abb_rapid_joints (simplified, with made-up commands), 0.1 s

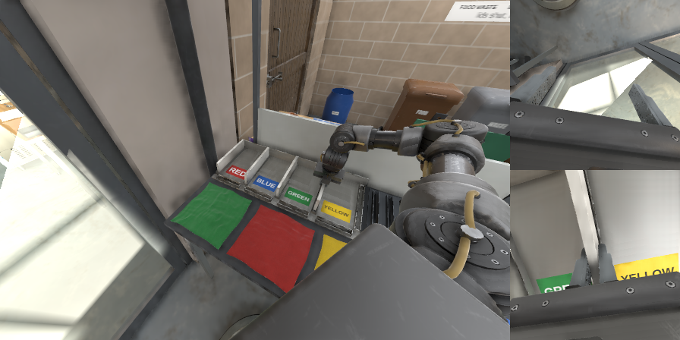R joints 81 79 -99 106 -73 -24 -3, 408 -595 63, 15 -27 -95, -87 -49 0, 12. L joints -9 129 18 129 -67 33 146, 355 436 335, 0 0 -100, 0 100 0, 110. Torso joints 798. Base. Head -32 43. Camera 121 -43 643, 62 -38 -68, -52 -85 0
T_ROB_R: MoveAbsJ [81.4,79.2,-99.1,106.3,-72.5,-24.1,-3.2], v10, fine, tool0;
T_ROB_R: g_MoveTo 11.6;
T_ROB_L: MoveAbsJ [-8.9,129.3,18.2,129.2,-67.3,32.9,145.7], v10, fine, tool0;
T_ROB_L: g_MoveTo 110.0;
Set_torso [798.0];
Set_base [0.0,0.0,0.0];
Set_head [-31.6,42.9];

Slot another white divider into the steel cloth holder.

T_ROB_R: MoveAbsJ [81.1,79.0,-99.2,106.4,-72.3,-24.3,-3.0], v20, fine, tool0;
T_ROB_R: g_MoveTo 0.0;
Set_head [-31.5,42.9];
